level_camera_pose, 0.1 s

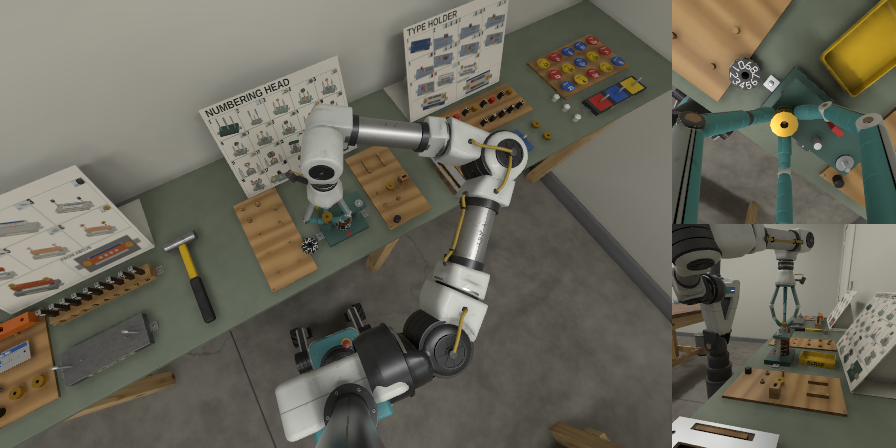R -27 736 303, 0 100 0, 78 0 63, 24, tips 0 -17 199, 16 9 200, -16 10 199. Camera 868, 0 93 36, 100 0 0
R493684326500600500578500563024t500500500i500500500m500500500

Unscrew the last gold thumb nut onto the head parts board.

R493682326500600500546500589009t500509497i485492495m512493496
